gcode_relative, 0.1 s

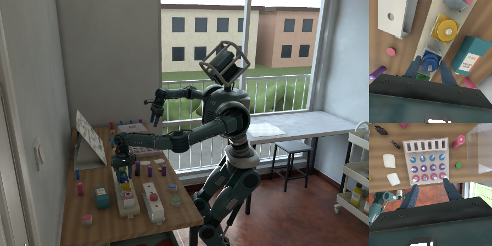R 444 -317 200, 26 -4 -96, 33 -94 13, 62. L 594 236 99, 0 0 -100, 93 36 -1, 48. Base. Camera 431 1626 853, -9 -94 -32, -100 10 1

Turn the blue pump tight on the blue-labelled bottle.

T2 G91 G1 X0.0 Y0.0 Z0.0 A0.0 B0.0 C0.0 S24.1
